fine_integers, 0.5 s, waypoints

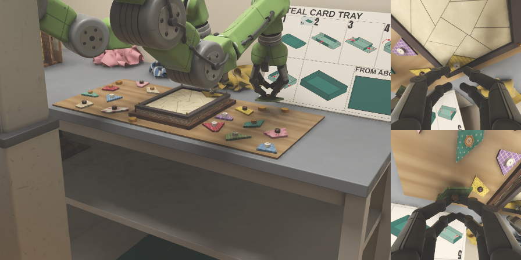R 619 -207 78, 33 11 -94, -33 95 0, 10, tips 18 -14 147, 18 13 147, -18 7 146, -18 -7 146. L 612 -42 72, 29 -17 -94, 54 84 2, 23, tips 18 21 147, 18 -18 147, -18 -14 147, -18 16 147. Base. Camera -603 -762 476, 78 51 -37, 55 -84 0
61862,-20680,7801,-4619,27550,764,1033,1840,-1364,14673,1842,1269,14706,-1842,669,14621,-1842,-670,14620,61195,-4231,7151,8003,26961,-1126,2275,1839,2058,14691,1842,-1817,14719,-1842,-1436,14711,-1842,1588,14688,0,0,0

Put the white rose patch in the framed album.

60685,-12165,8116,-13081,24963,2329,0,1840,-1070,14578,1842,838,14573,-1842,388,14520,-1842,-388,14520,56086,1500,7473,60,28008,191,2132,1839,1880,14643,1842,-1875,14623,-1842,-1855,14618,-1842,1886,14694,1,3,-1
